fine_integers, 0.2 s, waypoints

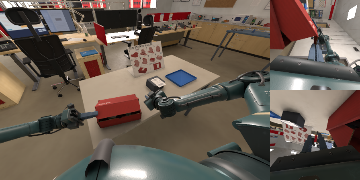R 461 -212 137, 85 -2 -53, -23 89 -40, 22. L 394 96 163, -3 -100 0, -19 1 98, 2. Base. Head -16 43. Camera 109 -23 549, 70 -20 -68, -27 -96 0
46144,-21214,13682,-4987,20805,-3004,2182,39410,9570,16334,15621,-1752,1244,187,0,0,0,-2776,7504

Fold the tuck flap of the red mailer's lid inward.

47720,-21047,14232,-6555,21204,-3493,2182,39511,9539,15731,15481,-3112,2602,0,-3,-5,0,-2758,7500
